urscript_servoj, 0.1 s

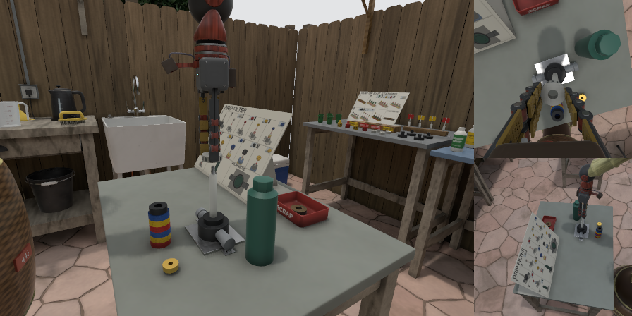R joints 3 13 25 95 1 46 -1, 586 -23 209, 0 1 -100, -4 -100 -1, 40. Torso joints 244. Base. Camera 481 -540 338, 29 92 -27, 96 -29 2
servoj([0.0456, 0.2291, 0.4389, 1.6603, 0.0113, 0.8077, -0.0106])
rq_move(179)
set_torso([0.244])
set_base([0.000, 0.000, 0.0000])

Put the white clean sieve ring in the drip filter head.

servoj([0.0518, 0.2441, 0.4425, 1.6521, -0.0001, 0.8001, 0.0086])
rq_move(196)
set_base([0.000, 0.000, -0.0001])
